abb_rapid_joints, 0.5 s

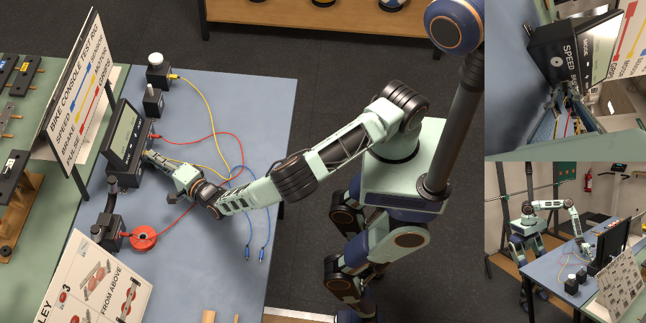R joints -52 82 -36 90 83 -48 -96, 712 50 42, 84 -53 -8, 10 0 100, 11. Torso joints 395. Base. Camera 207 1069 1523, 13 -57 -81, -99 -17 -4
MoveAbsJ [-51.8,82.3,-36.4,90.0,82.8,-48.2,-96.2], vmax, fine, tool0;
g_MoveTo 11.2;
Set_torso [395.0];
Set_base [0.0,0.0,0.0];

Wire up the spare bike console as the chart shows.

MoveAbsJ [-51.9,82.1,-36.2,90.2,82.7,-47.9,-96.2], vmax, fine, tool0;
g_MoveTo 32.4;
